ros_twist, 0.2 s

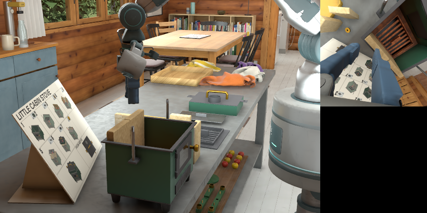R 626 122 258, 1 -1 -100, -27 96 -1, 36. Base. Camera 479 1291 590, 5 -96 -29, -100 -5 0

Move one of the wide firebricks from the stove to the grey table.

twist: {linear: {x: 0.029, y: 0.255, z: -0.001}, angular: {x: 0.01, y: -0.01, z: 2.07}}
gripper: {position: 0.036}
cmd_vel: {linear: {x: 0.000, y: 0.000}, angular: {z: 0.00}}
